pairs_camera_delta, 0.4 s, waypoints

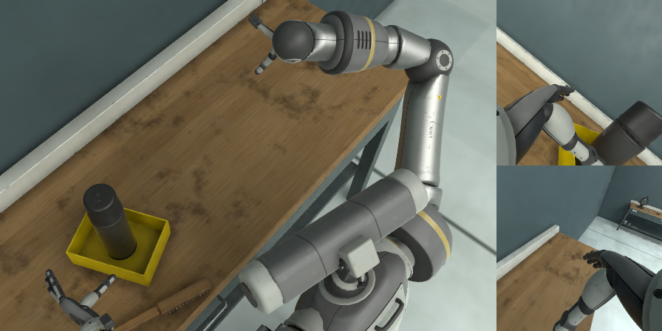R 57 -231 1184, -42 33 85, 61 -59 53, 81, tips 13 -19 100, 20 104 96, 3 108 101, -12 105 96, -27 95 80. L -344 227 1151, 6 -75 66, 100 8 -1, 81, tips 13 23 97, 21 -108 94, 3 -115 97, -13 -111 92, -28 -97 79. Camera 1288, 2 -52 -85

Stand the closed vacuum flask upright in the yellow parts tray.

done
